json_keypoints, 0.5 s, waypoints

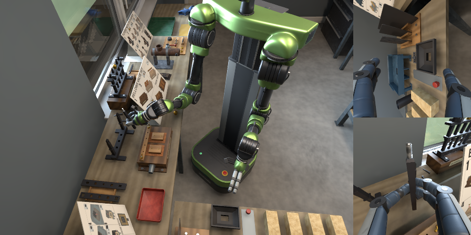R 613 -290 217, 22 -82 -52, -96 -29 5, 5, tips 0 -11 144, 12 11 146, -12 11 147. L 469 359 93, 78 28 -56, -50 -27 -83, 126, tips 0 75 145, 12 -74 147, -12 -74 147. Base. Camera 942 551 1214, -40 -50 -77, -73 68 -6
{"right": {"points": [586.2, -191.7, 279.5, 624.6, -286.8, 216.0, 600.5, -294.1, 217.3], "thumb": [0.0, -11.0, 144.2], "index": [11.5, 11.2, 146.1], "middle": [-11.5, 11.3, 146.6]}, "left": {"points": [375.6, 325.8, 160.6, 433.0, 339.7, 33.1, 505.6, 378.8, 153.7], "thumb": [0.0, 75.2, 145.4], "index": [11.5, -74.0, 146.6], "middle": [-11.5, -74.0, 146.6]}, "base": [0.0, 0.0, 0.000]}

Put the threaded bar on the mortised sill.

{"right": {"points": [605.9, -190.7, 180.7, 677.8, -281.3, 147.2, 661.2, -292.4, 147.8], "thumb": [0.0, 17.0, 128.2], "index": [11.5, -15.7, 131.2], "middle": [-11.5, -15.6, 131.1]}, "left": {"points": [375.6, 325.5, 160.7, 433.0, 339.3, 33.2, 505.6, 378.3, 153.9], "index": [11.5, -74.1, 146.5], "middle": [-11.5, -74.1, 146.5]}, "base": [0.0, -0.1, 0.000]}
